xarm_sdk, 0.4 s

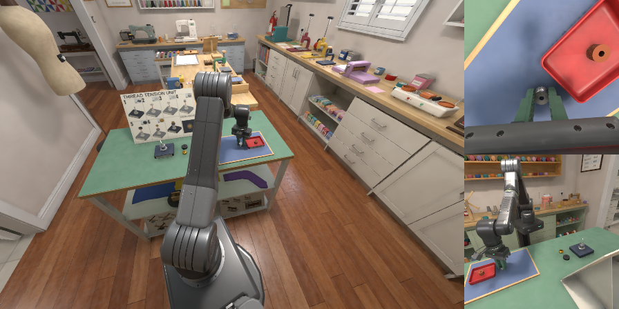R 517 -433 23, 0 0 -100, -80 -59 0, 21. Base. Camera -97 -40 675, 61 -33 -72, -47 -88 0
arm.set_servo_cartesian([517.2, -432.7, 22.7, -180.0, 0.3, -53.5])
arm.set_gripper_position(162)
base.move(0.0, 0.0, 0.0)

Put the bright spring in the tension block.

arm.set_servo_cartesian([524.4, -414.8, 77.9, -180.0, 0.3, -52.5])
arm.set_gripper_position(133)
base.move(-0.2, 0.2, 0.0)
